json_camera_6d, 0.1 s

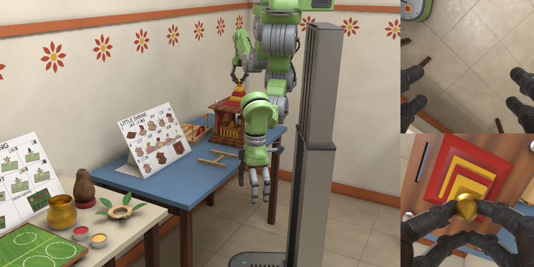R 228 -306 2433, -1 94 34, -100 -4 9, 14, tips 19 -15 146, 18 15 146, -18 5 143, -18 -5 143. L 157 168 1242, 0 94 34, 23 33 -92, 92, tips 19 54 147, 18 -54 147, -18 -54 146, -18 54 147. Base. Camera 895, 0 -94 -34
{"right": {"position": [0.228, -0.306, 2.433], "rotation": [-0.096, 0.338, -0.936, -0.995, -0.040, 0.088], "gripper": 0.014, "thumb": [0.019, -0.015, 0.146], "index": [0.018, 0.015, 0.146], "middle": [-0.018, 0.005, 0.143], "ring": [-0.018, -0.005, 0.143]}, "left": {"position": [0.157, 0.168, 1.242], "rotation": [0.974, -0.079, 0.214, 0.229, 0.328, -0.916], "gripper": 0.092, "thumb": [0.019, 0.054, 0.147], "index": [0.018, -0.054, 0.147], "middle": [-0.018, -0.054, 0.146], "ring": [-0.018, 0.054, 0.147]}, "base": [0.000, 0.000, 0.000]}

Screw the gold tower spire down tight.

{"right": {"position": [0.236, -0.304, 2.430], "rotation": [-0.559, 0.283, -0.779, -0.829, -0.190, 0.526], "gripper": 0.001, "thumb": [0.018, 0.007, 0.136], "index": [0.018, -0.013, 0.132], "middle": [-0.018, -0.013, 0.133], "ring": [-0.018, 0.012, 0.133]}, "left": {"position": [0.157, 0.168, 1.242], "rotation": [0.974, -0.080, 0.214, 0.229, 0.329, -0.916], "gripper": 0.092, "thumb": [0.019, 0.054, 0.147], "index": [0.018, -0.054, 0.147], "middle": [-0.018, -0.054, 0.146], "ring": [-0.018, 0.054, 0.147]}, "base": [0.000, 0.000, 0.000]}
